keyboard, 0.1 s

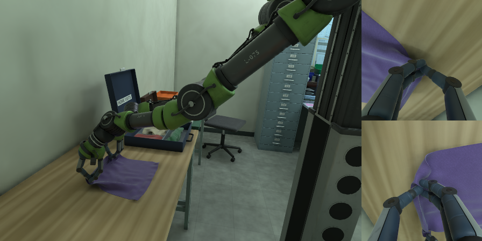R -293 487 934, -15 99 3, 97 15 -19, 0, tips 0 -6 144, 12 3 146, -12 3 146. L -320 487 750, -13 99 4, -94 -11 -31, 0, tips 0 6 143, 12 -1 146, -12 -2 145. Base. Camera 1356, 1 31 95, 100 -5 0

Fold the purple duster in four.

R> a3 f3 j1 L> a2 f4 k1 e3 j1
